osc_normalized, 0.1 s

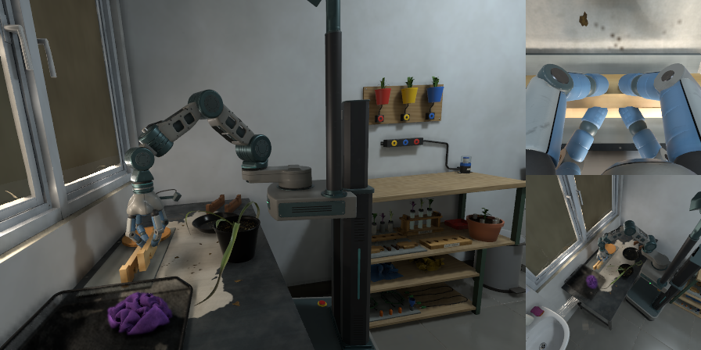R 553 291 90, 0 1 -100, 56 83 1, 23, tips 0 -20 156, 21 0 156, 0 22 157, -23 0 156. Base. Camera 161 1067 424, 3 -98 -18, -100 -2 -5

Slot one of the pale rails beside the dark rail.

[-0.027, -0.127, 0.058, 0.001, -0.002, -0.097, 0.89, 0.000, 0.000, 0.000, 0.000, 0.000, 0.000, 0.000, 0.000, 0.000, 0.000, 0.000, 0.000, 0.000, 0.000, 0.000]
